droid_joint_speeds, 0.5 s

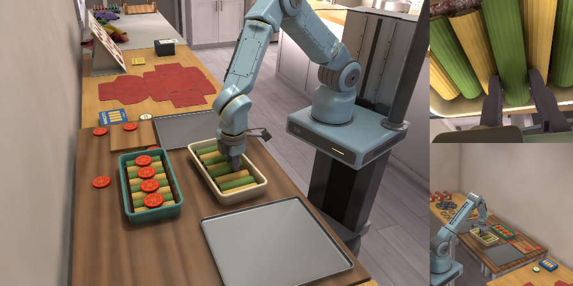R joints 8 44 20 97 -31 54 19, 584 57 48, -7 2 -100, -22 -97 0, 28. Torso joints 554. Camera 1093 632 616, -51 -67 -54, -79 61 0

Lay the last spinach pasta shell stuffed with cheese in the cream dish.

[0.00, 0.00, 0.00, 0.00, 0.00, 0.00, 0.00, 0.40, 0.000]
